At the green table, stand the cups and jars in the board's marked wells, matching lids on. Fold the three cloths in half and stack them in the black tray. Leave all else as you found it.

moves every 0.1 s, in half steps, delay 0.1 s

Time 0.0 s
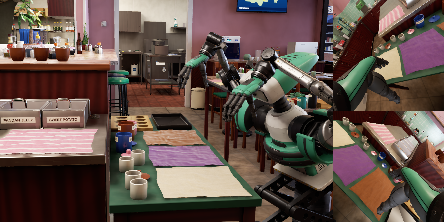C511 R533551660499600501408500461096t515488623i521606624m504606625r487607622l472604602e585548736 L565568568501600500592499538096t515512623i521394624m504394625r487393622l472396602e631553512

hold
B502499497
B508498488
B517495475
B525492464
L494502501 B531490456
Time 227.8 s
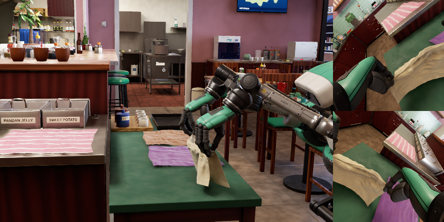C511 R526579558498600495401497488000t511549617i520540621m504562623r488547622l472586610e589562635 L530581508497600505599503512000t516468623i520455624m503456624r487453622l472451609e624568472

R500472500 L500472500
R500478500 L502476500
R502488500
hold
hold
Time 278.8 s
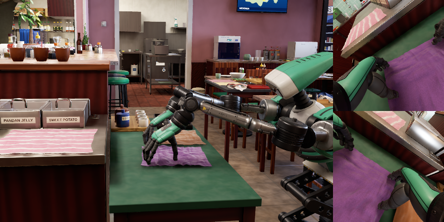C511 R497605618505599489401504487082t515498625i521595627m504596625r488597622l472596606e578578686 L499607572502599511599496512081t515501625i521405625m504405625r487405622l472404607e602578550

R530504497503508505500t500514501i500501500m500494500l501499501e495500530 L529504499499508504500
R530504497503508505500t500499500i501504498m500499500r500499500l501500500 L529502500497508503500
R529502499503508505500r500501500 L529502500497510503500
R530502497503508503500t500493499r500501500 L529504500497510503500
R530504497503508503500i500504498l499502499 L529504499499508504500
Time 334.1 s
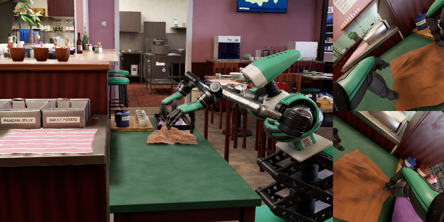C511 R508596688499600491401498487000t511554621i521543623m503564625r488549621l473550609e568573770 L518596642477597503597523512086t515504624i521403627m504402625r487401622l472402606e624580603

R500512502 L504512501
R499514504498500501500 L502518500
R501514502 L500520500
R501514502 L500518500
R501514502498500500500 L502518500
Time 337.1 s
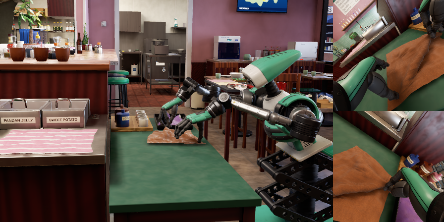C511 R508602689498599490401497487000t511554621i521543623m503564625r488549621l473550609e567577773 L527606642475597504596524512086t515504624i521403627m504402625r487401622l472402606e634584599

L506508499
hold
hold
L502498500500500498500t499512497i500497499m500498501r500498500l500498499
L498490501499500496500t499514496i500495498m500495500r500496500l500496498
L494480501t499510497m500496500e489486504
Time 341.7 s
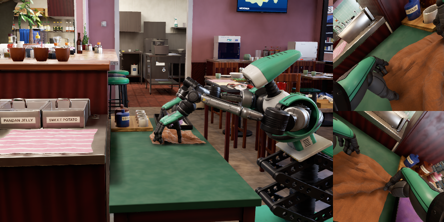C511 R508602689498599490401497487000t511554621i521543623m503564625r488549621l473550609e567578773 L505609644498600507600502499078t514505624i521398625m504426625r488427622l472427610e608580612

Lm500505500r500506500l500505500
Lm500504500r500506500l500505500
Lm500505500r500506500l500505500
Lm500505500r500506500l500506500
Lm500505500r500506500l500506500
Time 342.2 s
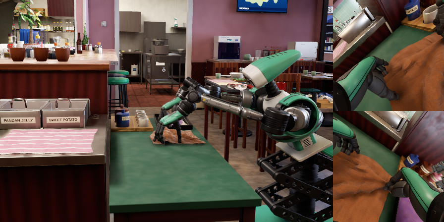C511 R508602689498599490401497487000t511554621i521543623m503564625r488549621l473550609e567578773 L505609644498600507600502499075t514505624i521398625m504432625r488436622l472434610e609580612

Lm500506499r500506500l500506500
Lr500506500l500506500
Lm500506499r500506499l500506500
Lm500505500r500506499l500506500
Lr500506500l501506500
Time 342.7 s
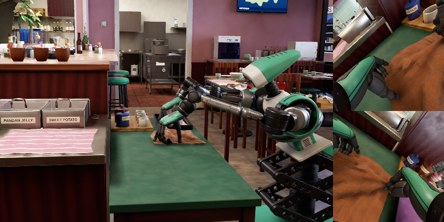C511 R508602689498599490401497487000t511554621i521543623m503564625r488549621l473550609e567578773 L505609644498600507600502499072t514505624i521398625m504438625r488446622l472444610e609580612

Lm500504500l501506499
Lm500505500r500505500
Lm500505500
Lm500505500l500501500
Lt501491502i500502501m500502499r499480501l497486502
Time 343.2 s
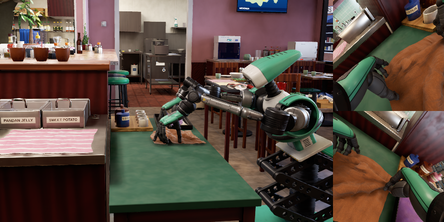C511 R508602689498599490401497487000t511554621i521543623m503564625r488549621l473550609e567578773 L505609644497600506600503498071t514506624i521398625m504442626r488453622l473450609e609580612

Lt501475502i500510503m501506497r500472500l500472500
Lt502461499i500518503m501509495
Lt502458498i500517503m501508496
Lt502465496i500512501m500506497r500497500l501496499
Lt503465488i500517496m500513498r500504500l500504500
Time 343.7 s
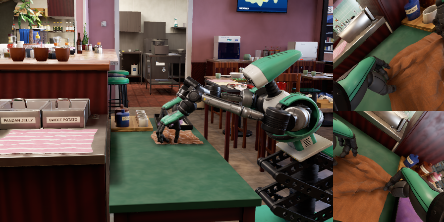C511 R508602689498599490401497487000t511554621i521543623m503564625r488549621l473550609e567578773 L506609644498600506600502499031t515479626i521415629m505451621r487425622l473423609e609580612

Li500518494r500510500l500510500
Lt501485492r500515500l500515500
Lt499483492i500515495r500517500l500517500
Lt498487495r500517500l500516500
Li500506499
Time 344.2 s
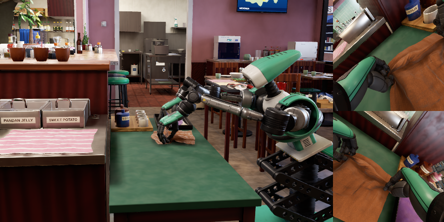C511 R508602689498599490401497487000t511554621i521543623m503564625r488549621l473550609e567578773 L505610644497600506600503499000t521455618i521437623m506457623r487442622l472441609e609580612

Lt497488495i499505499r500507499l501507500
Li499506499r500504499l501504500
Lt497487494
L502506500i500507498l500502500
L502504500
L502502500t497487493
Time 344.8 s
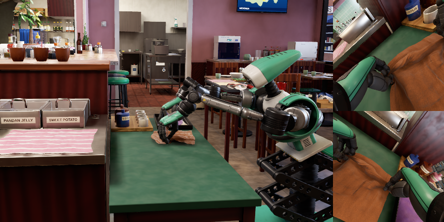C511 R508602689498599490401497487000t511554621i521543623m503564625r488549621l473550609e567578773 L505610644497600506600503499000t522454618i521437623m506457623r487453621l472451609e609580612

L502500500
L502498500
hold
L500496500
L500494500
L500490500
R500498500 L502490500
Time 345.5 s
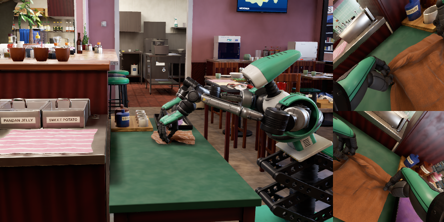C511 R508602689498599490401497487000t511554621i521543623m503564625r488549621l473550609e567578773 L505609644497600507600503499000t522454618i521437623m506457623r487453621l472451609e609580612

L502488500
R500496500 L502488500
L500488500
R502496500 L500490500
L500488500
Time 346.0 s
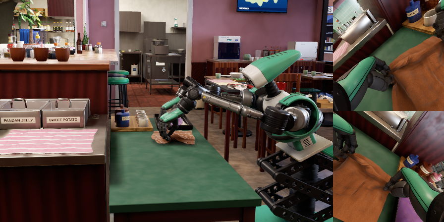C511 R508602689498599490401497487000t511554621i521543623m503564625r488549621l473550609e567577773 L505606644497600507600503499000t522454618i521437623m506458623r487453621l472451609e608579612

R502496500 L502488500
R500494500 L501484502
R500488500 L501480502
R500484500 L502476500
R500482500 L504478501
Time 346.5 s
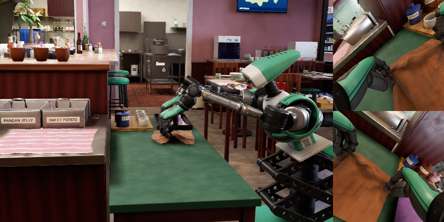C511 R508600689498599490401497487000t511554621i521543623m503564625r488549621l473550609e567577773 L505603644497600507600503499000t522454618i521437623m506458623r487453621l472451609e608578613

R498484500 L504478501
R498484500 L502478500
R498482500 L502476500
R500482500 L504476501
R500488500 L504482501
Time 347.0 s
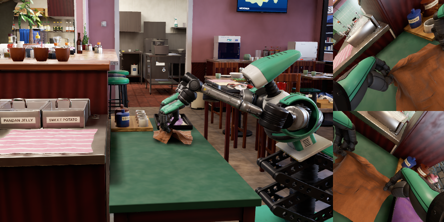C511 R507596689498599490401497487000t511554621i521543623m503564625r488549621l473550609e568575771 L505597644497600507600503499000t522454618i521437623m506458623r487453621l472451609e607576613

hold
hold
hold
R502498500
hold
L500498500
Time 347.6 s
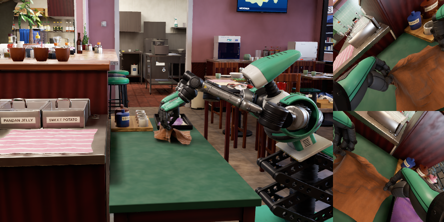C511 R507595689498599490401497487000t511554621i521543623m503564625r488549621l473550609e568574771 L506595644497600507600503499000t522454618i521437623m506458623r487453621l472451609e607576614

R502492500 L502490500
R503482503e502486500 L504482501
R503476503e504482501 L505476503
R503476503 L505474503
R506478501 L505474503
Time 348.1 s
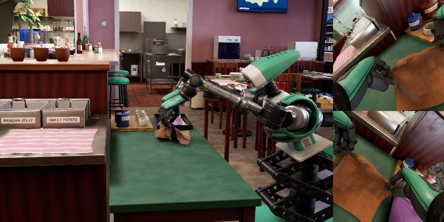C511 R508592689498599490401497487000t511554621i521543623m503564625r488549621l473550609e568572771 L506592644497600507600503499000t522454618i521437623m506458623r487453621l472451609e607575614

R506478501 L506478501
R504476501 L506478501
R504476501 L506476501e501486502
R505472503 L507470504e501480504
R504468507 L509466506
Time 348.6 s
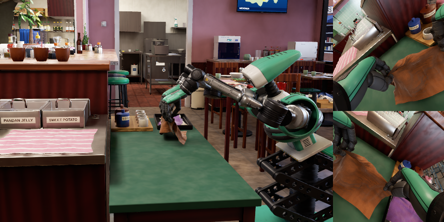C511 R509587689498599490401497487000t511554621i521543623m503564625r488549621l473550609e569569770 L507587645497600507600503499000t522454618i521437623m506458623r487453621l472451609e607572615

R506464510 L508464508
R506464508 L508466508
R504464507 L508464508
R504464507 L508462508
R506464510 L508464508
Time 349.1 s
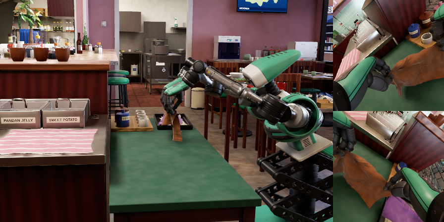C511 R510578691499599490401497487000t511554621i521543623m503564625r488549621l473550609e570565770 L509578646497600507600503499000t522454618i521437623m506458623r487453621l472451609e606568616

R506464508 L508464508
R504464507 L508464508
R504464507 L508464508
R506464508 L509464506
R506466508 L508466508
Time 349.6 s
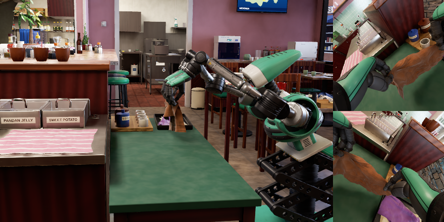C511 R511569693498599490401497488000t511554621i521543623m503564625r488549621l473550609e572561769 L511569648497600507600503499000t522454618i521437623m506458623r487453621l472451609e605564619

R505478505 L507478506
hold
R500498500
hold
L500498500
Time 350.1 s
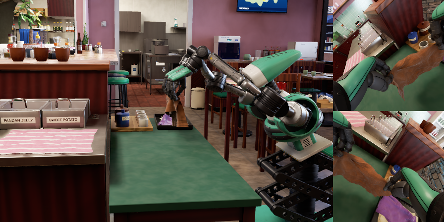C511 R512565694499599490401497488000t511554621i521543623m503564625r488549621l473550609e573559769 L512565649497600506600503499000t522454618i521437623m506458623r487453621l472451609e605563620

hold
hold
hold
hold
hold
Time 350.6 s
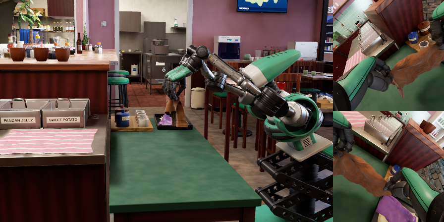C511 R512565694498599490401497488000t511554621i521543623m503564625r488549621l473550609e573559768 L512565649497600506600503499000t522454618i521437623m506458623r487453621l472451609e605562620

hold
hold
hold
hold
hold
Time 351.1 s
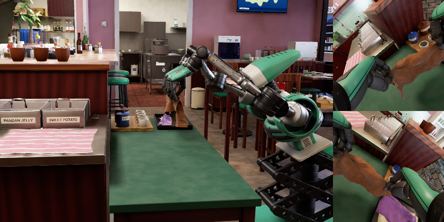C511 R512565694498599490401497488000t511554621i521543623m503564625r488549621l473550609e573559768 L512565649497600506600503499000t522454618i521437623m506458623r487453621l472451609e605562620

hold
hold
hold
hold
hold
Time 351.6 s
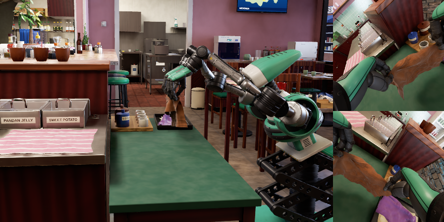C511 R512565694498599490401497488000t511554621i521543623m503564625r488549621l473550609e573559768 L512565649497600506600503499000t522454618i521437623m506458623r487453621l472451609e605562620

hold
hold
hold
hold
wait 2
R498498508 L500498508
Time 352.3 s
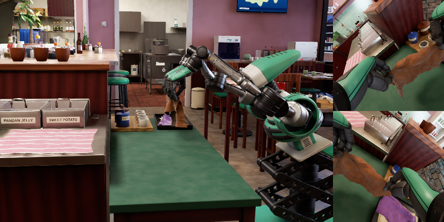C511 R512565694498599490401497488000t511554621i521543623m503564625r488549621l473550609e573559768 L512565649497600506600503499000t522454618i521437623m506458623r487453621l472451609e605562620

R497496514 L499500514
R494494517 L498500518500502500500
R494494517 L498500518
R494496517500500502500 L498498518500502502500
R495496521 L497500520500502502500e499496504
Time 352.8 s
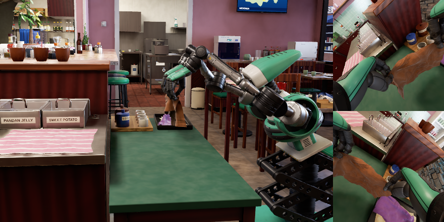C511 R510564697498599490401497488000t511554621i521543623m503564625r488549621l473550609e573559770 L512565653497600507600503498000t522454618i521437623m506458623r487453621l472451609e604562621

R492496533e498496528 L492500533500504502500e493494511
R492498545 L489500547500504500500e487492520
R489496555500502502500 L487498557500506500500
R489500557 L487498557500506500500
R487498557500502500500 L485498554500506502500
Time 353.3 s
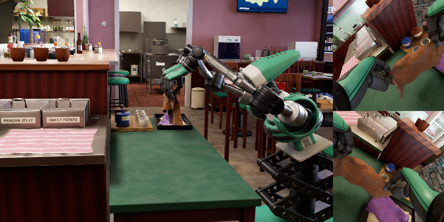C511 R508564707497599489401496488000t511554621i520543623m503564625r488549621l473550609e572560779 L509565663497600506600504494000t522454618i521437623m506458623r487453621l472451609e601561625

R487498555 L485500554501506502500
R489498555500502500500 L487500555502506500500
R489498555 L487500557500506500500
R489498557500502500500 L485498556500506500500
R489498555500502500500 L485500556500506502500
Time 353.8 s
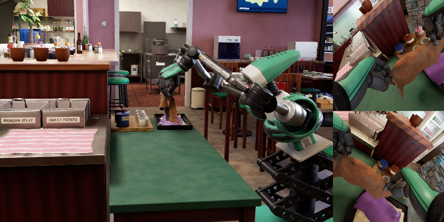C511 R505563721497599489401496490000t511554621i520543623m503564625r488549621l473550609e571562789 L505565677497600507599504489000t522454618i521437623m506458623r487453621l472451609e596560633

R489500555e506502538 L485500554500506502500e486490534
R489500555502502500500 L487500555500506502500
R489498555 L487496555500506500500
R489498555500504502500 L487498557500506500500
R487498555 L485500556501506502500
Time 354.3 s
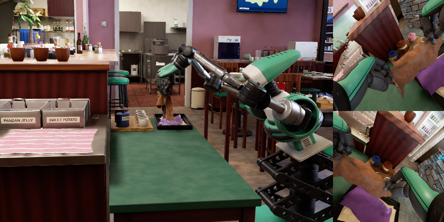C511 R502563735496599490400496491000t511554621i520543623m503564625r488549621l473550609e573564798 L502565691497600507599504483000t522454618i521437623m506458623r487453621l472451609e591558643

R487498555 L487500555501506502500
R489498555500502500500 L487500555500506502500
R489498555 L487498555500506500500
R489498555 L485498556500506500500
R488498553500502500500 L486500552i500508498
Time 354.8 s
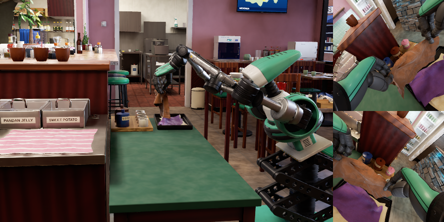C511 R499563749496599489400495493000t511554621i520543623m503564625r488549621l473550609e574566805 L498565705497600508597505478000t522454618i521437623m506458623r487453621l472451609e588557654

R491500541e510500521 L488504542500504502500
R493502529 L491504529
R495502521 L493506521t497487493
R495504521 L494506519
R493506521 L493508521500502500500
